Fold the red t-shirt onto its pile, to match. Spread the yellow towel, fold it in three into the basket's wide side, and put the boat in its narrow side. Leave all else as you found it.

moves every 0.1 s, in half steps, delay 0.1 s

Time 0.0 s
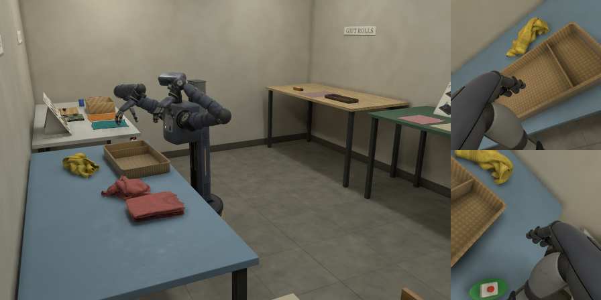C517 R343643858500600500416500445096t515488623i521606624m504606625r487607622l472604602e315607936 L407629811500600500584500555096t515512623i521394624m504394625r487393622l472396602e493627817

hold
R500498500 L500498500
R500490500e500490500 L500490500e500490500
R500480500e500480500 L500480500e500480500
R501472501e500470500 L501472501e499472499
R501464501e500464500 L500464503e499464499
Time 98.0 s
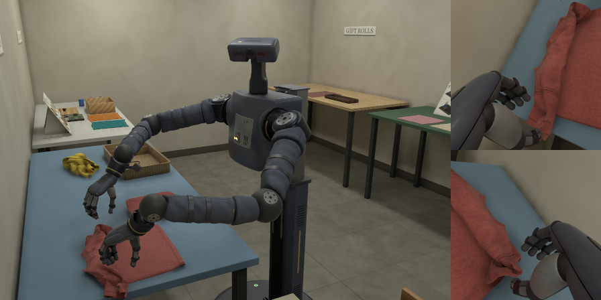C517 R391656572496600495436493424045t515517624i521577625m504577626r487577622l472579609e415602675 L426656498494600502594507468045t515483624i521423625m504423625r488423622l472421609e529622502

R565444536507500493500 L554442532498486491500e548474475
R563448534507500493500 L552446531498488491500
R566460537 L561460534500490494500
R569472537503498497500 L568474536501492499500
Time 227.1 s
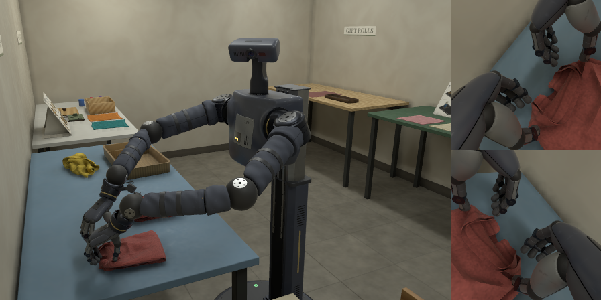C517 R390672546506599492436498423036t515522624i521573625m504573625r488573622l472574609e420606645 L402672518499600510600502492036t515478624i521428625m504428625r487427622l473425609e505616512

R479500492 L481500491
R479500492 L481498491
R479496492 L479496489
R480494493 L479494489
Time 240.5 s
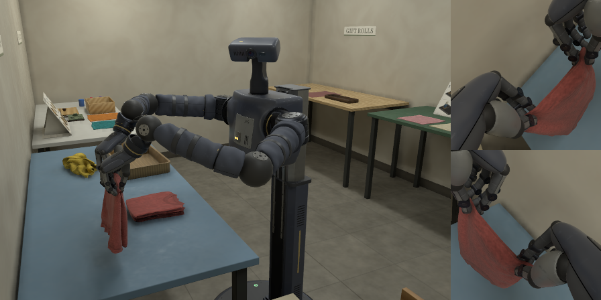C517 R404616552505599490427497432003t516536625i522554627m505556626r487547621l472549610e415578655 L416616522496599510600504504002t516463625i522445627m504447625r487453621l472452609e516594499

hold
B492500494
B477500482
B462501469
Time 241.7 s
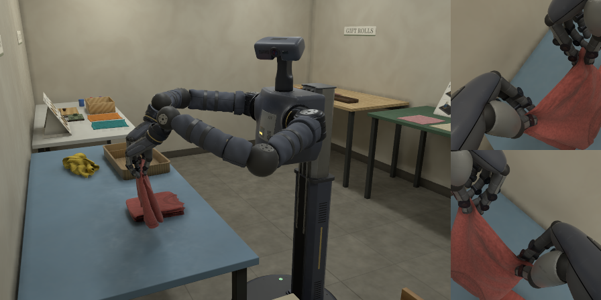C517 R419616585503599489417497444003t515536625i522553627m505556626r487547621l472549610e445578685 L425616554497599510599504488002t517463625i522445627m504447625r487453621l472452609e521594516

hold
hold
R497500500
hold
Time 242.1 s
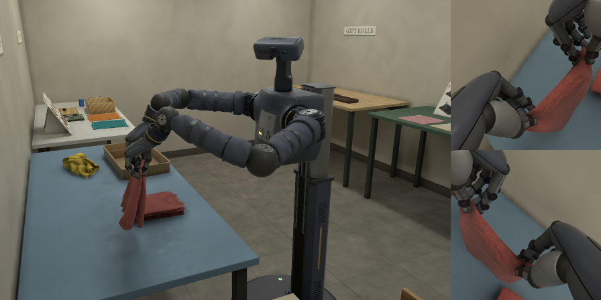C517 R420615586503599489418496444003t515536625i522553627m505556626r487547621l472549610e445578685 L426615554497599510599504488002t517463625i522445627m504447625r487453621l472452609e521594516

hold
hold
L504498502
R503500503 L503500503
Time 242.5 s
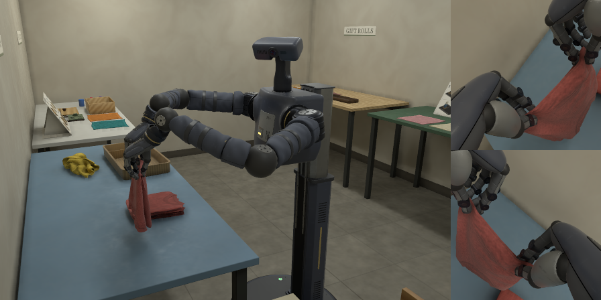C517 R419616585503599489418497444003t515536625i522553627m505556626r487547621l472549610e445578685 L426616554497599510599504488002t517463625i522445627m504447625r487453621l472452609e521594516

R506500522500498500500 L508500520500498500500
R513496547 L519498545500496500500
R520494560500496500500 L525494561
R521494565500496500500 L528494564500496500500
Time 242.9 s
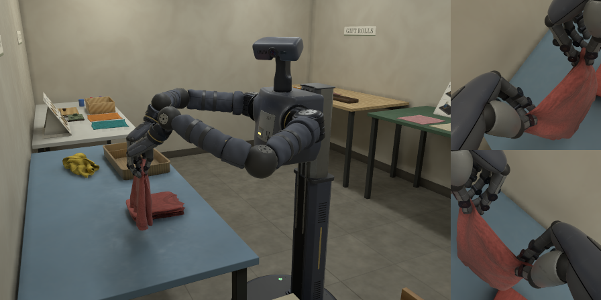C517 R421615591503599489418496443003t515536625i522553627m505556626r487547621l472549610e446578694 L429615561497599511599504490002t517463625i522445627m504447625r487453621l472452609e521594516

R520496560500496500500 L525494561500496500500
R517496557500496500500 L524496559500496500500
R518496559501496499500 L524496559500496500500
R520494560501496499500 L527496559499496499500
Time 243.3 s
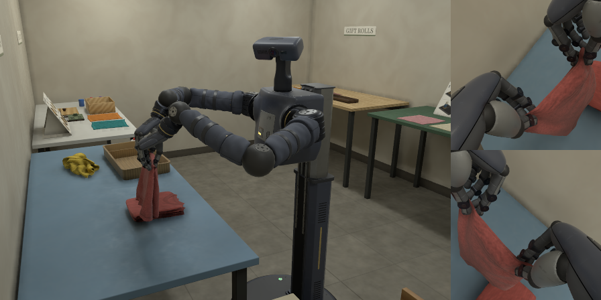C517 R425614605503599489420496440003t515536625i522553627m505556626r487547621l472549610e448578707 L434614574496599510600505493002t517463625i522445627m504447625r487453621l472452609e518594518

R520494560500496500500 L525494561499496499500
R518494559500496500500 L525494561500496500500
R518496559503496500500 L525494561500496500500e478488517
R520496558503496500500 L526496558500496500500
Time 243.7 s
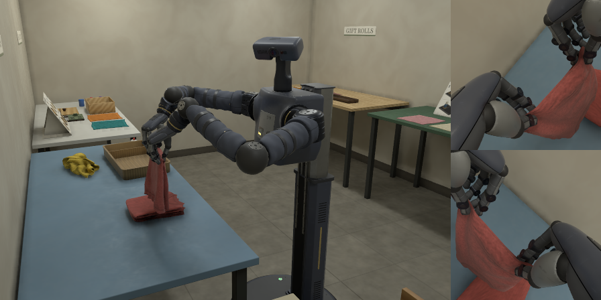C517 R430613618503599489422496438003t515536625i522553627m505556626r487547621l472549610e452579720 L440613587496599510600505496002t517463625i522445627m504447625r487453621l472452609e514592522

R520496558500494500500 L526496558500496500500
R518494559 L525496561501496499500
R518494559500496500500 L525494561500496500500
R518496559501496499500 L525494561499496499500
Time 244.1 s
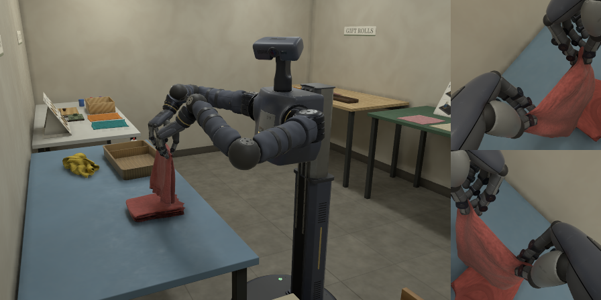C517 R434612630503599489424495436003t515536625i522553627m505556626r487547621l472549610e458580733 L445612600495599510600505499002t516463625i522445627m504447625r487453621l472452609e507591528

R518496559501496499500 L527494559499496499500
R518494559500496500500 L526496558500496500500
R520494558500496500500 L526496558500496500500
R519496556500496500500 L524496556500496500500
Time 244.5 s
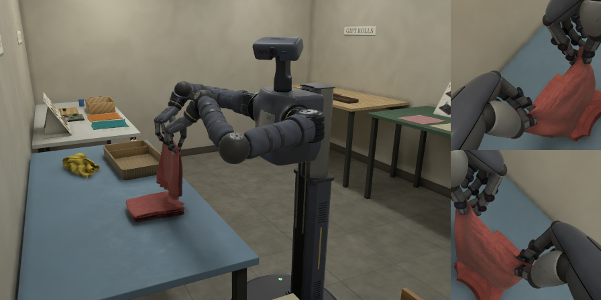C517 R438611643503599489426496433003t516536625i522553627m505556626r487547621l472549610e468581745 L450612613495599510600505503002t516463625i522445627m504447625r487453621l472452609e500589536

R511496536500496500500 L517496536e482488527
R504498513 L506498513e494490511
L500500497
hold
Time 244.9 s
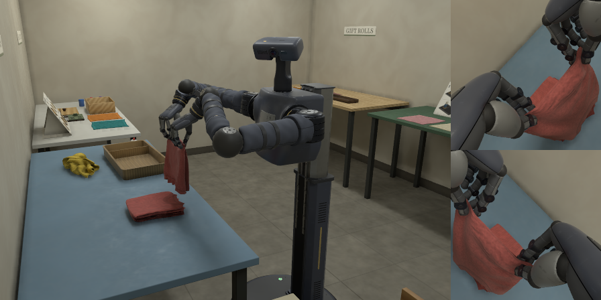C517 R440611650504599489427495432003t516536625i522553627m505556626r487547621l472549610e472581749 L453611621495599510600505504002t516463625i522445627m504447625r487453621l472452609e498587540

hold
hold
hold
hold
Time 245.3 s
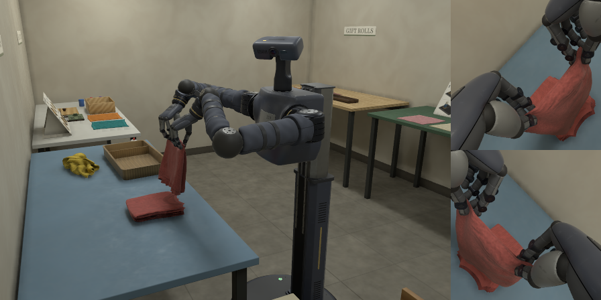C517 R440611649504599489427495432003t516536625i522553627m505556626r487547621l472549610e472581749 L453611620495599510600505504002t516463625i522445627m504447625r487453621l472452609e498587540

hold
hold
hold
hold
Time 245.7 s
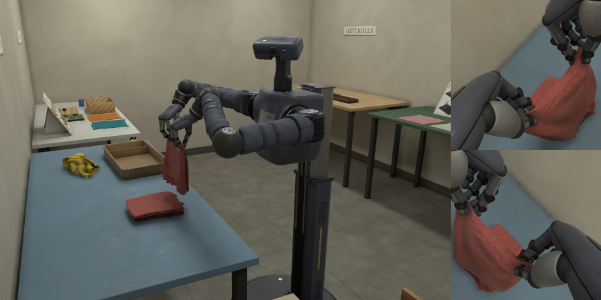C517 R440611649504599489427496432003t516536625i522553627m505556626r487547621l472549610e472581749 L453611620495599510600505504002t516463625i522445627m504447625r487453621l472452609e498587540

hold
hold
hold
hold
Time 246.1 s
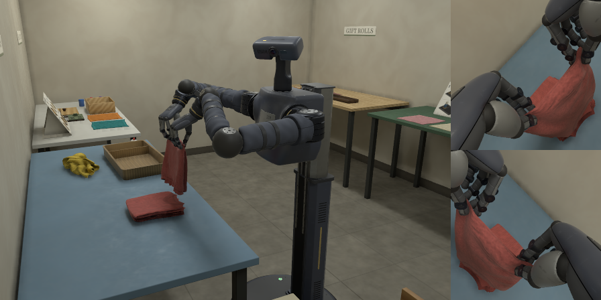C517 R440611649504599489427496432003t516536625i522553627m505556626r487547621l472549610e472581749 L453611620495599510600505504002t516463625i522445627m504447625r487453621l472452609e498587540

hold
hold
hold
hold
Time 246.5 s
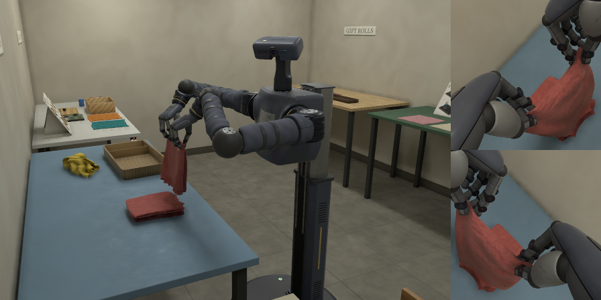C517 R440611649504599489427496432003t516536625i522553627m505556626r487547621l472549610e472581749 L453611620495599510600505504002t516463625i522445627m504447625r487453621l472452609e498587540

hold
hold
hold
hold
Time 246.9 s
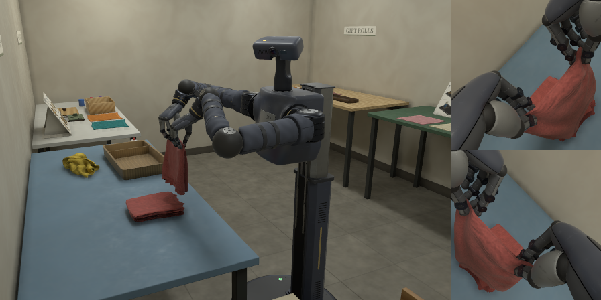C517 R440611649504599489427496432003t516536625i522553627m505556626r487547621l472549610e472581749 L453611620495599510600505504002t516463625i522445627m504447625r487453621l472452609e498587540

hold
hold
hold
hold
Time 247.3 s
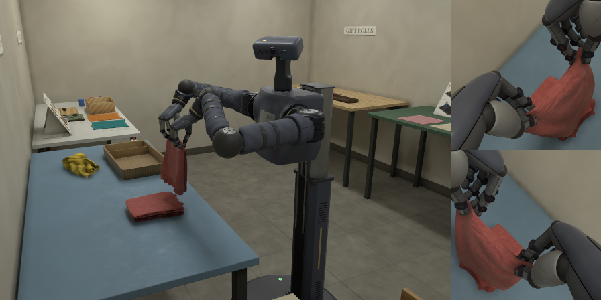C517 R440611649504599489427496432003t516536625i522553627m505556626r487547621l472549610e472581749 L453611620495599510600505504002t516463625i522445627m504447625r487453621l472452609e498587540

hold
hold
hold
hold
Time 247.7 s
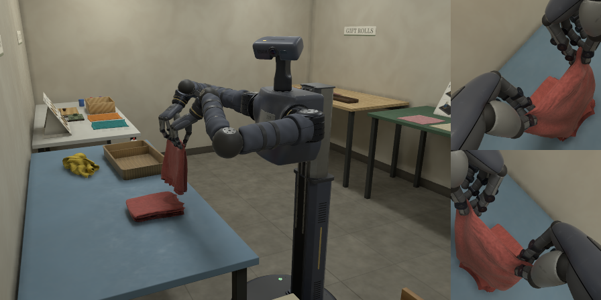C517 R440611649504599489427496432003t516536625i522554627m505556626r487547621l472549610e472581749 L453611620495599510600505504002t516463625i522445627m504447625r487453621l472452609e498587540

hold
hold
hold
hold
R499514501 L502514496
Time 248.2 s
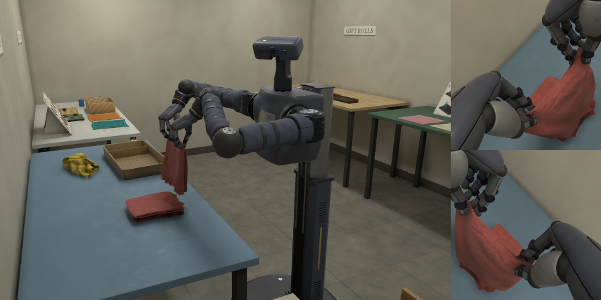C517 R440611649504599489427496432003t516536625i522554627m505556626r487547621l472549610e472581749 L453611620495599510600505504002t516463625i522445627m504447625r487453621l472452609e498587540

R499530501501500499500 L503530494500500497500
R497536500 L502538493
R494536500503500500500 L499538493
R490534498 L493534493
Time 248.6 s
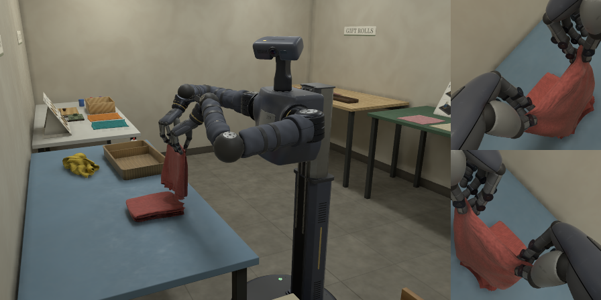C517 R440618649504599491427497432003t516536625i522554627m505556626r487547621l472549610e472583749 L453618619496599510600504504002t516463625i522445627m504447625r487453621l472452609e499592539

R485530495 L488532489
R482528495 L484528488
R480528493 L481530488
R472530490 L472532485
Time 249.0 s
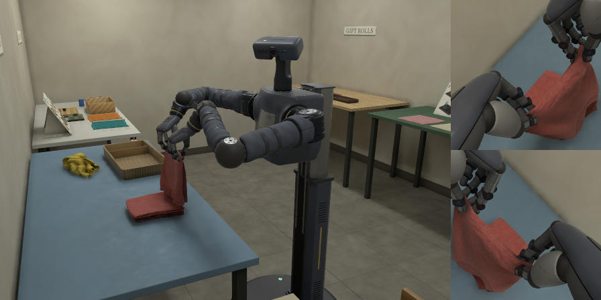C517 R437625648504599491427497432003t516536625i522554627m505556626r487547621l472549610e470585748 L450625618496599510600504504002t516463625i522445627m504447625r487453621l472452609e500596538

R462534485 L467534481
R458536484t505543477e481506482 L463536480
R458534484 L461536478e506514495
R460532485 L461536478e504508496
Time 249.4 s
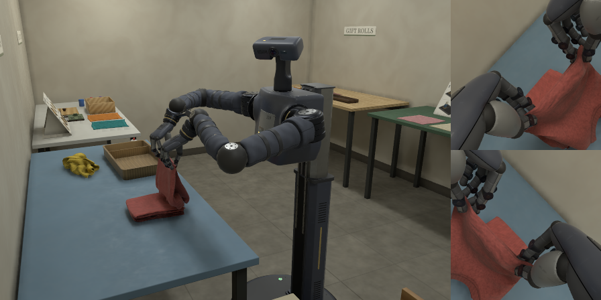C517 R429632644505599491427497432003t516537625i522554627m505556626r487547621l472549610e466587743 L442632614496599510600503504002t516463625i522445627m504447625r487453621l472452609e501599537

R461532487 L463534480
R461534487 L464534478
R462534485 L464534478
R461534484 L464534478
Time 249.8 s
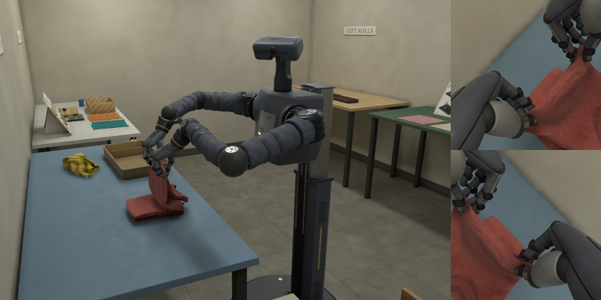C517 R421639641505599491427497432003t516537625i522554627m505556626r487547621l472549610e462590738 L434639610496599510600503504002t516463625i522445627m504447625r487453621l472452609e502602537

R460532485 L464534481
R461534487 L464534481
R462536488 L466536480
R464536487 L466538480
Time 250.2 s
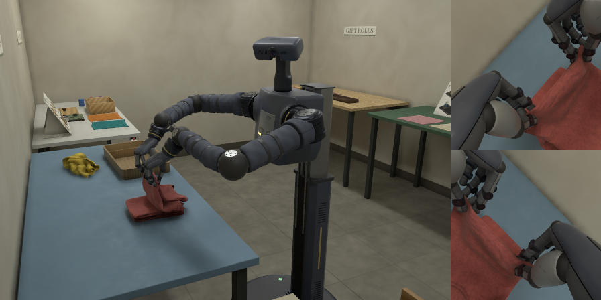C517 R413647637505599491427497432003t516537625i522554627m505556626r487547621l472549610e459593733 L426646607496599510600503504002t516463625i522445627m504447625r487453621l472452609e502606538

R464536487 L466538480
R462536488 L466538480
R465534488 L468536480
R478522493 L479522486
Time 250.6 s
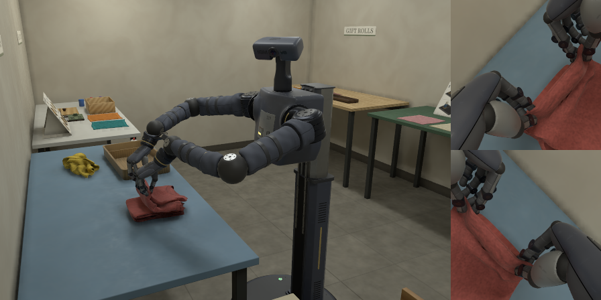C517 R405654634505599491427497432003t516537625i522554627m505556626r487547621l472549610e456597727 L419654604496599510600503504002t517463625i522445627m504447625r487453621l472452609e502609541

L493508493
hold
hold
hold
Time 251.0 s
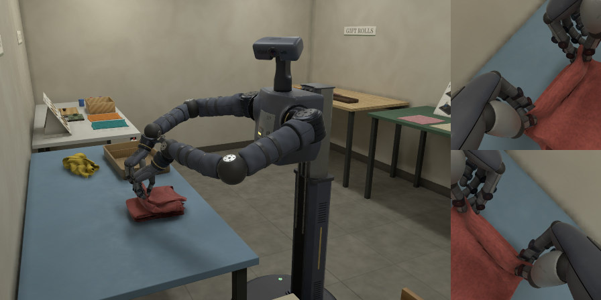C517 R405655634504599491427497432003t516537625i522554627m505556626r487547621l472549610e455597726 L418655603496599510600504504002t516463625i522445627m504447625r487453621l472452609e501609541

hold
hold
hold
hold
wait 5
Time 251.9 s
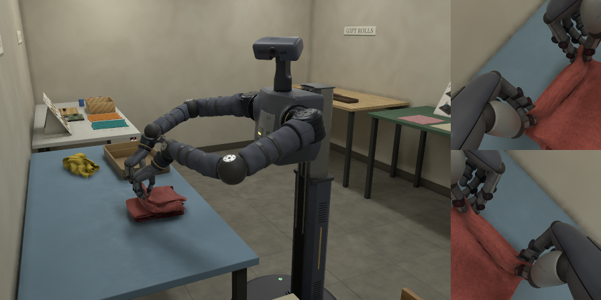C517 R404655633504599491427497432003t516537625i522554627m505556626r487547621l472549610e455597726 L418655603496599510600504504002t517463625i522445627m504447625r487453621l472452609e501609541

hold
hold
hold
hold
hold
hold
hold
hold
hold
hold
R497500503
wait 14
R485516498 L486516491
R472530493 L472532485e494504511
R466538493e489512473 L467538481
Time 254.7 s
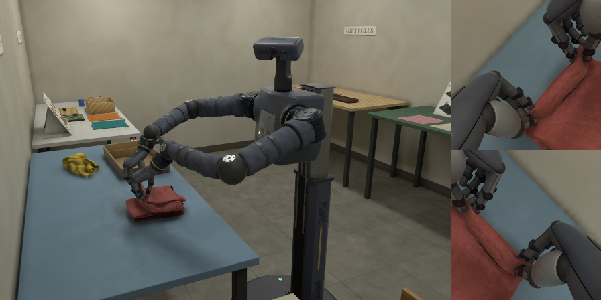C517 R402658633504599491427497432003t516537625i522554627m505556626r487547621l472549610e454599724 L415658602496599510600504504002t517463625i522445627m504447625r487453621l472452609e501610542

R468536491e490508474 L468536483
R478528496 L478530488
R487522501 L488522492
R490518501 L492518494
